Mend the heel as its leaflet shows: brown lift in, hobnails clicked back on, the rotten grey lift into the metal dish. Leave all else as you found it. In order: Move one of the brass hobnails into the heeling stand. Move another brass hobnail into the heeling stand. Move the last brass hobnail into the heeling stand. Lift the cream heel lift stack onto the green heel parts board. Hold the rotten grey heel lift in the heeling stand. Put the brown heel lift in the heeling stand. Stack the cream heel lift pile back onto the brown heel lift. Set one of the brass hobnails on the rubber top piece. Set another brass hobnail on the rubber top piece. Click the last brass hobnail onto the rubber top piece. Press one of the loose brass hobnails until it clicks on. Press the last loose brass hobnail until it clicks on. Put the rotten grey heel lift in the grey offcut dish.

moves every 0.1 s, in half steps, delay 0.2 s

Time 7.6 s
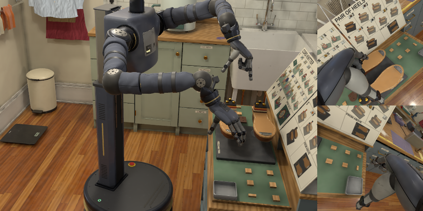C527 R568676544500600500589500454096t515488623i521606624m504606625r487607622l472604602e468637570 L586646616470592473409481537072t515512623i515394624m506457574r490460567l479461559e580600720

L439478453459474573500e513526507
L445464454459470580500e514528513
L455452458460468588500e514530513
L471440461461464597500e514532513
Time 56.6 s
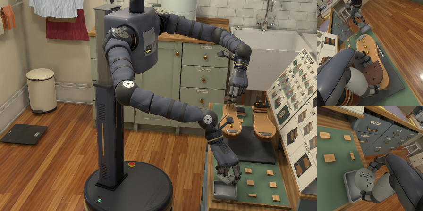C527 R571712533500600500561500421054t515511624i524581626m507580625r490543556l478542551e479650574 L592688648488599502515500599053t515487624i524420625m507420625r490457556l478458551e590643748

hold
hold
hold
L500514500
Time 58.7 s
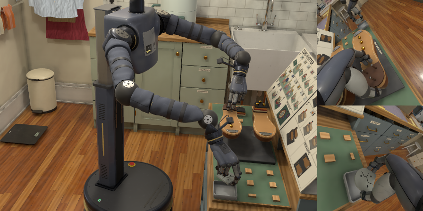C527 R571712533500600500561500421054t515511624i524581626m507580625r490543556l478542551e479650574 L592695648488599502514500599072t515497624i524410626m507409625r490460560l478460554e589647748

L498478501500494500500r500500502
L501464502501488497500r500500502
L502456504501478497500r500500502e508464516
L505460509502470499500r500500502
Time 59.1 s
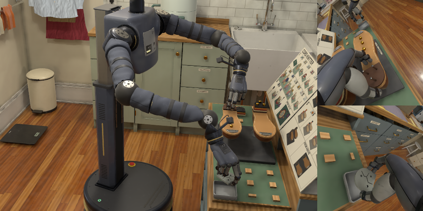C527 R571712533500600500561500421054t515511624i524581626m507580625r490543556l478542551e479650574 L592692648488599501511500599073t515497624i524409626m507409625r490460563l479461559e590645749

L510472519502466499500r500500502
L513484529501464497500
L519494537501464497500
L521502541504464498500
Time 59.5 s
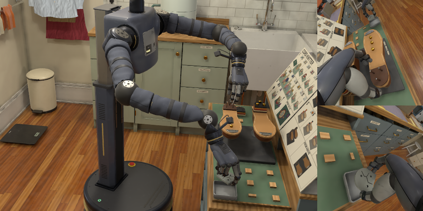C527 R571712533500600500561500421054t515511624i524581626m507580625r490543556l478542551e479650574 L594684650489599500488499599073t515497624i524409626m507409625r490460566l479460559e591638755

L521502541504464498500
L521502541501464497500
L522504543501466497500
L521504541504466498500e497492529
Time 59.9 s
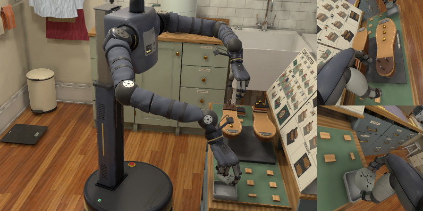C527 R571712533500600500561500421054t515511624i524581626m507580625r490543556l478542551e479650574 L599684659492600499461498592073t515497624i524409626m507409625r490460566l479460559e591637764

L521504541504464498500e497492524
L520506539503464496500e496498522
L517510536503466496500e496502518
L518512534501466497500
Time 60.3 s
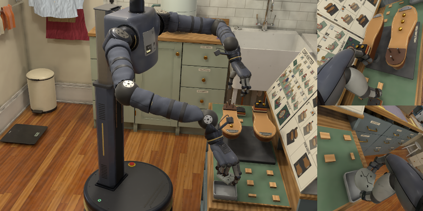C527 R571712533500600500561500421054t515511624i524581626m507580625r490543556l478542551e479650574 L604685668494600498437498578073t515497624i524409626m507409625r490460566l479460559e590636770

L518516534502464499500
L519524535504464498500
L520534539504464498500
L522548543503464496500
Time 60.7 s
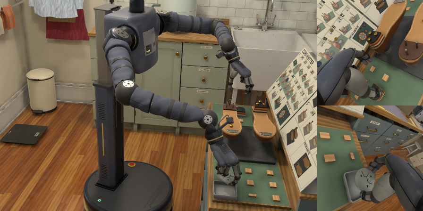C527 R571712533500600500561500421054t515511624i524581626m507580625r490543556l478542551e479650574 L608688676496600498418498558073t515497624i524409626m507409625r490460566l479460559e589638773

L523566544503466496500
L521578541503466496500e492530506
L519582535501468497500
L514570527502474499500
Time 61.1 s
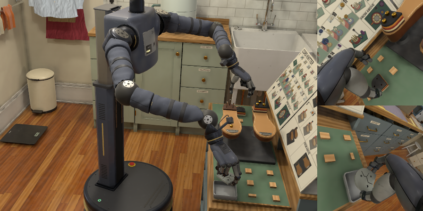C527 R571712533500600500561500421054t515511624i524581626m507580625r490543556l478542551e479650574 L613701686499600499406499534073t515497624i524409626m507409625r490460566l479460559e587645776

L510554519502480499500
L506532511502486499500
hold
L500500500
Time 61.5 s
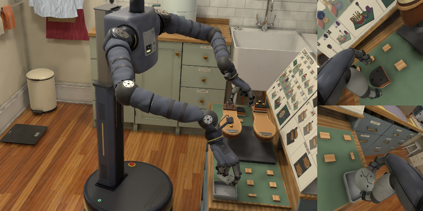C527 R571712533500600500561500421054t515511624i524581626m507580625r490543556l478542551e479650574 L616715691500600500401500515073t515497624i524409626m507409625r490460566l479460559e585651775

hold
hold
L500514500
L500530500
L498538501
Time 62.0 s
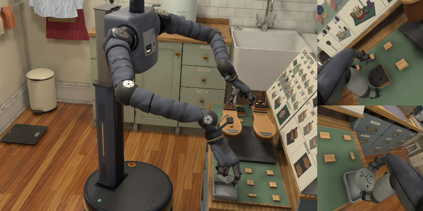C527 R571712533500600500561500421054t515511624i524581626m507580625r490543556l478542551e479650574 L616716691500600500401500514073t515497624i524409626m507409625r490460566l479460559e585651774

L498536501e497512495
L500530500e499508494
L500524500
L498514501
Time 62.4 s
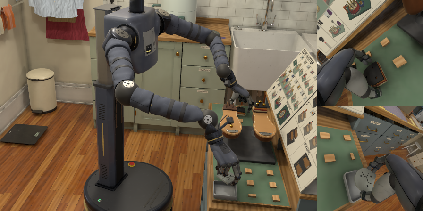C527 R571712533500600500561500421054t515511624i524581626m507580625r490543556l478542551e479650574 L616724691500600500401500514073t515497624i524409626m507409625r490460566l479460559e585654773

hold
hold
Lt500496500i500503500m500504500
Lt500488500i500511500m500512500
Li500511500m500512500
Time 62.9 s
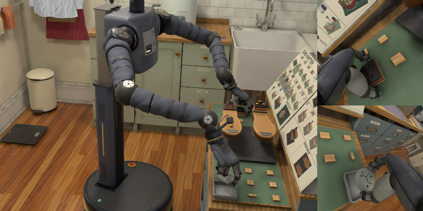C527 R571712533500600500561500421054t515511624i524581626m507580625r490543556l478542551e479650574 L616726691500600500401500514073t515497624i524409626m507409625r490460566l479460559e584655773

Lt500498500i500501500m500501500
Lt500491499i500502499m500502499r500500498l500500499
Lt501482498i499507499m500506498r500500497l500500497
Lt501476496i499512499m499512498
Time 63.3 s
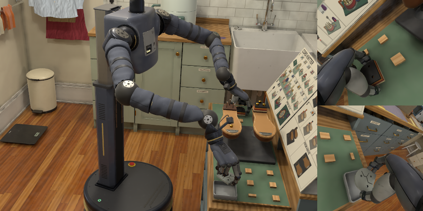C527 R571712533500600500561500421054t515511624i524581626m507580625r490543556l478542551e479650574 L616726691500600500401500514057t515489625i524417626m507417626r490460566l479460559e584655773

Lt502479497r500500497
L500498500t502478496i499514499m500513498r500500497l501499498
L500490500t502477496l501499498
L499478498r500500497l501499498
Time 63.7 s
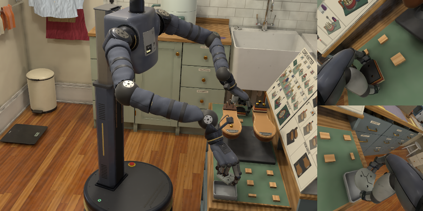C527 R571712533500600500561500421054t515511624i524581626m507580625r490543556l478542551e479650574 L616726691500600500401500514052t515486624i524418625m506419625r490460562l479460556e584655773

L497464495i499512499l500500498
L495448491t501478496i499511499m499511498r500499497l500500498
L494428489t501479497l500500498e511468499
L493412486m499510498l500499498e513460495
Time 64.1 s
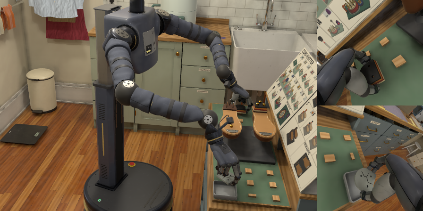C527 R571712533500600500561500421054t515511624i524581626m507580625r490543556l478542551e479650574 L615720690500600500401500514052t515486624i524419626m507419625r490460559l479459554e585653773

L492404484500498500500t501480497i499510499m500510498r499499499e513460491
L490402481e514458488
L486404473
L480410461t501481497m500509498r500499499
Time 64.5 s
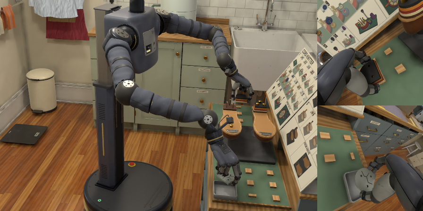C527 R571712533500600500561500421054t515511624i524581626m507580625r490543556l478542551e479650574 L614701687500600500401500513052t515486624i523419625m506419625r490459557l478459552e588643771

L470426443
L462446427r500499499
L456468417r500499499e507484410
L455484413500498500500e501490407
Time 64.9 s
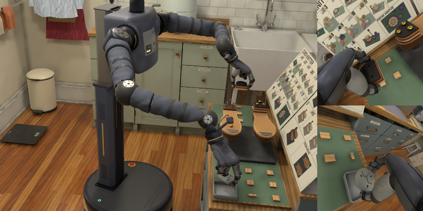C527 R571712533500600500561500421054t515511624i524581626m507580625r490543556l478542551e479650574 L608683677500600500401500513052t515486624i523419625m506419625r490458556l478458551e591638759

L458492420e494498411
L465500433e491500426
L478512457
L490522481
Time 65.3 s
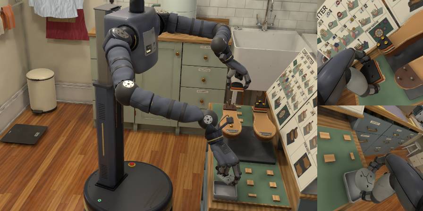C527 R571712533500600500561500421054t515511624i524581626m507580625r490543556l478542551e479650574 L599679659500600500401500512052t515486624i523419625m506419625r490457556l478458551e590637740

L495518496
hold
hold
L500498500
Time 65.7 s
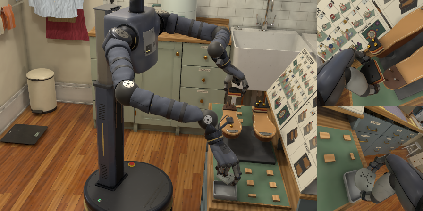C527 R571712533500600500561500421054t515511624i524581626m507580625r490543556l478542551e479650574 L597683655500600500401500512052t515486624i523419625m506419625r490457556l478458551e589638737

Rt500524497 L498498496
L489500483
L479502468
Rt501526496 L479508464500498500500
